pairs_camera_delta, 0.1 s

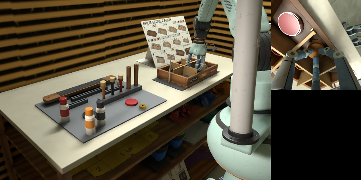R 335 -118 1373, -2 90 43, -43 38 -82, 18, tips 0 -17 146, 14 9 146, -15 9 146. Base. Camera 527, 2 -90 -43

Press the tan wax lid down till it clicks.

position x=+0 y=+10 z=+3 rotation rx=-0.4 ry=+0.0 rz=+0.0 grip=-14 thumb thumb_x=+0 thumb_y=+6 thumb_z=-2 index index_x=-6 index_y=-4 index_z=-3 middle middle_x=+6 middle_y=-5 middle_z=-3 | base forward=+0 left=+0 turn_left=+0.0
